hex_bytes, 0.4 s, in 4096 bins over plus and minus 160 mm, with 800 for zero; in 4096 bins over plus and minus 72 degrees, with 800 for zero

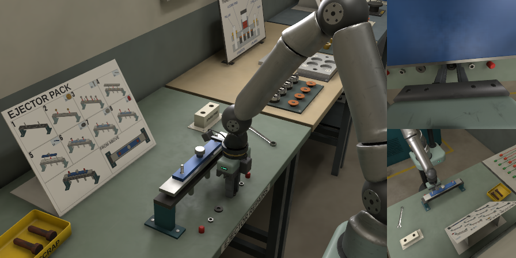R 116 782 1011, 0 100 0, 52 0 85, 23. Camera 795, 1 50 86, 100 -1 0

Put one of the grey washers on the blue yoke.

80180073A800800800FFF
